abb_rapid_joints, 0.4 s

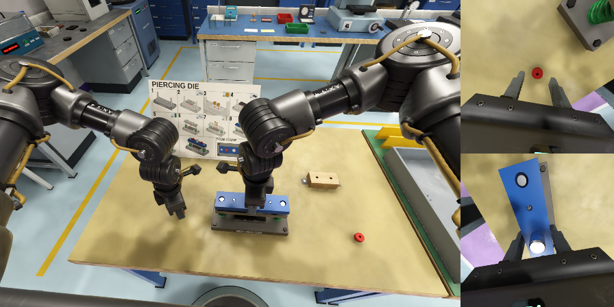R joints 102 2 -110 117 -68 2 113, 395 -36 115, 1 -1 -100, 100 0 1, 50. L joints 94 26 -117 127 -67 -12 128, 389 191 53, 0 0 -100, -87 -50 0, 50. Torso joints 785. Base. Camera 128 6 628, 66 5 -75, 8 -100 0
T_ROB_R: MoveAbsJ [101.8,2.3,-109.6,117.0,-68.2,1.8,113.3], vmax, fine, tool0;
T_ROB_R: g_MoveTo 50.0;
T_ROB_L: MoveAbsJ [94.2,25.9,-117.2,127.1,-67.3,-11.8,128.0], vmax, fine, tool0;
T_ROB_L: g_MoveTo 49.9;
Set_torso [785.4];
Set_base [0.0,0.0,0.0];

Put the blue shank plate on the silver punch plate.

T_ROB_R: MoveAbsJ [100.6,2.1,-110.3,116.5,-68.0,0.5,112.8], vmax, fine, tool0;
T_ROB_R: g_MoveTo 39.9;
T_ROB_L: MoveAbsJ [94.2,25.9,-117.3,127.0,-67.3,-11.8,127.9], vmax, fine, tool0;
